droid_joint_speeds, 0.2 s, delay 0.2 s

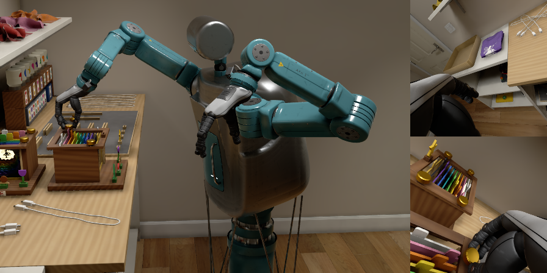R joints 141 22 -116 99 85 -85 105, 583 -142 152, 0 -1 -100, 83 -56 0, 13, tips 9 33 123, 25 63 126, 6 59 124. L joints 92 123 -32 130 104 -91 39, 297 469 246, 0 0 -100, -91 -42 0, 96, tips 15 12 123, 21 -106 124, 4 -106 125. Torso joints 178. Base. Camera 705 1598 638, -30 -91 -30, -95 31 1

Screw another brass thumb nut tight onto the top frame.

[0.00, 0.51, 0.09, 0.37, -0.24, 0.71, -1.18, 0.84, 0.000, -0.010, 0.000, -0.001, 0.011, 0.000, 0.000, 0.011, 0.000, 0.00, 0.00, 0.02, -0.01, 0.01, -0.01, 0.00, 0.00, 0.000, 0.000, 0.000, 0.000, 0.000, 0.000, 0.000, 0.000, 0.000, -0.004, 0.000, 0.000, 0.00]
